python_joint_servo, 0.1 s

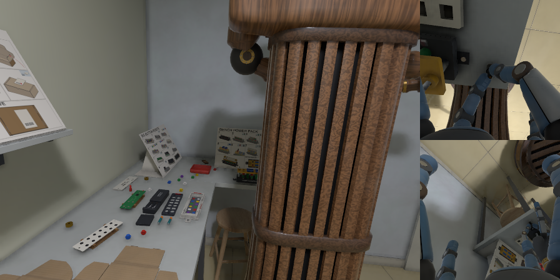R joints 81 88 -106 140 76 -81 -30, 428 -350 287, 0 0 -100, 0 100 0, 195, tips 0 -110 179, 109 0 179, 0 109 179, -109 0 179. L joints -91 70 123 108 -58 -68 111, 452 -25 36, 0 0 -100, 77 -64 0, 4, tips 0 12 179, 133 0 167, 0 -12 178, -133 0 167. Torso joints 493. Base. Camera -856 294 553, 97 7 -23, 9 -100 4
right.servo_j([1.420, 1.541, -1.852, 2.442, 1.331, -1.417, -0.524])
right.gripper.move(0.195)
right.move_thumb(0.000, -0.110, 0.179)
right.move_index(0.109, 0.000, 0.179)
right.move_middle(0.000, 0.109, 0.179)
right.move_ring(-0.109, 0.000, 0.179)
left.servo_j([-1.597, 1.217, 2.142, 1.887, -1.013, -1.187, 1.943])
left.gripper.move(0.004)
left.move_thumb(0.000, 0.012, 0.179)
left.move_index(0.133, 0.000, 0.167)
left.move_middle(0.000, -0.012, 0.178)
left.move_ring(-0.133, 0.000, 0.167)
torso.move(0.493)
base.move(0.000, 0.000, 0.000)

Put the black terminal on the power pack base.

left.gripper.move(0.000)
left.move_thumb(0.000, 0.004, 0.174)
left.move_index(0.125, 0.000, 0.172)
left.move_middle(0.000, 0.000, 0.171)
left.move_ring(-0.125, 0.000, 0.172)
